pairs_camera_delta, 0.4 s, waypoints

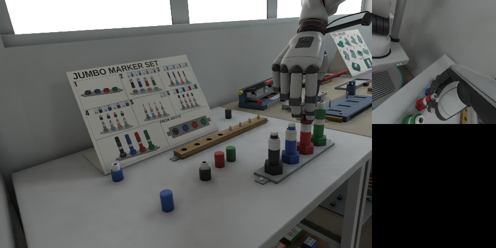R 301 -31 628, 10 94 32, -63 30 -72, 17, tips 21 46 176, 34 84 178, 9 84 177, -14 57 90, -30 56 81. Base. Camera 1167, -10 -94 -32

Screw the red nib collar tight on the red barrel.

position x=+1 y=+1 z=+0 rotation rx=+3.7 ry=+34.0 rz=+11.6 grip=-15 thumb thumb_x=+2 thumb_y=+19 thumb_z=-6 index index_x=-2 index_y=-9 index_z=-3 middle middle_x=-1 middle_y=-9 middle_z=-3 ring ring_x=+0 ring_y=+1 ring_z=-7 little little_x=+0 little_y=+2 little_z=-6 | base forward=+0 left=+0 turn_left=+0.0
